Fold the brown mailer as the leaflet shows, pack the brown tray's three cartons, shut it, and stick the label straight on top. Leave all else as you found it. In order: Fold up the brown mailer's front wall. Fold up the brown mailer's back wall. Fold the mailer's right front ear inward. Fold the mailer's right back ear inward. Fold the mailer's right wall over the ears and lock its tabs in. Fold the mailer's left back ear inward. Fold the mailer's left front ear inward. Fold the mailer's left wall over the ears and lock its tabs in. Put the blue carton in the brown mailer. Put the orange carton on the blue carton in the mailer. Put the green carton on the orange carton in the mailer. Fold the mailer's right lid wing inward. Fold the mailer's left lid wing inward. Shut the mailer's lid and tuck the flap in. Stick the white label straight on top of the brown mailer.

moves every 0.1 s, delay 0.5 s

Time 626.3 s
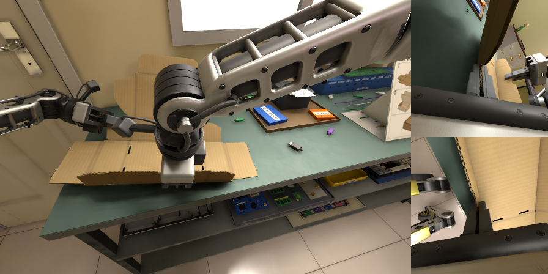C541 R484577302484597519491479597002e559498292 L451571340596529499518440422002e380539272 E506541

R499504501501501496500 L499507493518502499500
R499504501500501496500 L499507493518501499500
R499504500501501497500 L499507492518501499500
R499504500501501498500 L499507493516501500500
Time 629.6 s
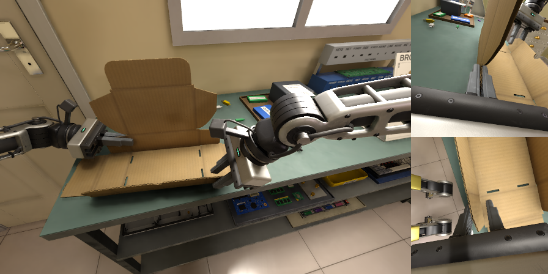C541 R508582305446583511488479597025e604517280 L449577333597521511512499401002e376541262 E506541

R514503492499497514500
R509507479499498510479
R495507482500498505500e504507492 L500500500
R480504494500499502522e493498514
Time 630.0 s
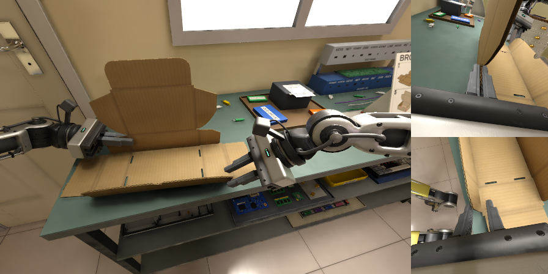C541 R515582306426567505488480597025e617530268 L449577333597521511512499401002e376541262 E506541

R476499511e486499525
R482495524500500500540e485499525
R482495522500500500522
R476496513500500500506
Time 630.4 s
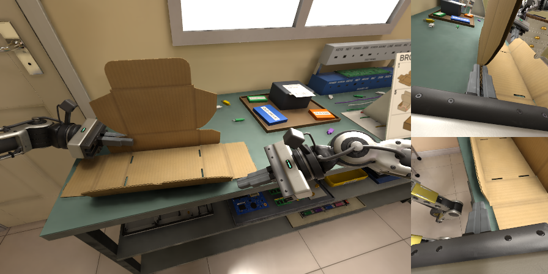C541 R518584300416555502489479597000e622538259 L449577333597521511512500401002e375541262 E506541

R471498503
R470500499500500500496
R473501496
R478500495501500500483
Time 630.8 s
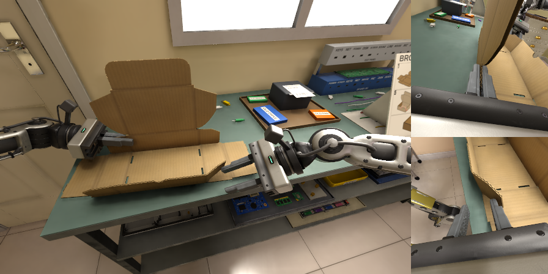C541 R509583307416554501488479597044e616537270 L449577333597521512512500401002e376541262 E506541

R484500495
R490500497
R495501498
hold
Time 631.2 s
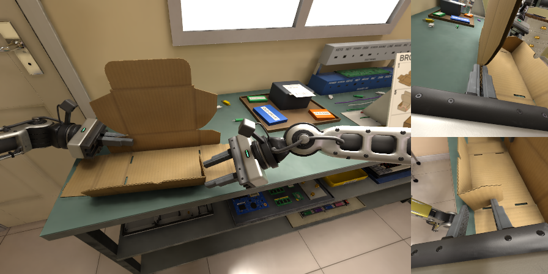C541 R496583307416555501488479597029e608535279 L449577333597521511511500401002e376541262 E506541

hold
R500500500500500500490
hold
hold
